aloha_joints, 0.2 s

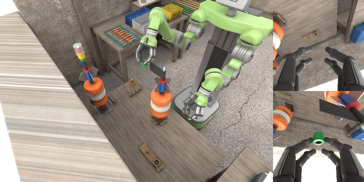R joints -5 75 46 23 135 138 29, 722 -106 629, 56 18 -81, -31 95 0, 26, tips 18 -21 147, 18 22 147, -18 16 146, -18 -15 146. L joints 6 25 68 47 49 -134 -70, 683 258 429, 56 6 -83, 31 91 28, 35, tips 18 26 147, 18 -25 147, -18 -25 146, -18 25 146. Torso joints 553. Base. Camera 1180 459 1235, -36 -52 -77, -78 62 -6
[0.100, 0.428, 1.186, 0.826, 0.860, -2.331, -1.220, 0.28, 0.018, 0.026, 0.147, 0.018, -0.025, 0.147, -0.018, -0.025, 0.146, -0.018, 0.025, 0.146, -0.091, 1.300, 0.799, 0.408, 2.361, 2.413, 0.511, 0.21, 0.018, -0.021, 0.147, 0.018, 0.022, 0.147, -0.018, 0.016, 0.146, -0.018, -0.015, 0.146, 0.553, 0.000, 0.000, 0.000]

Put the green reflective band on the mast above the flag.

[0.100, 0.429, 1.187, 0.825, 0.861, -2.331, -1.220, 0.28, 0.018, 0.026, 0.147, 0.018, -0.025, 0.147, -0.018, -0.025, 0.146, -0.018, 0.025, 0.146, -0.190, 1.377, 0.814, 0.358, 2.284, 2.467, 0.516, 0.09, 0.018, -0.018, 0.146, 0.018, 0.017, 0.146, -0.018, 0.016, 0.146, -0.018, -0.015, 0.146, 0.553, 0.000, 0.000, 0.000]
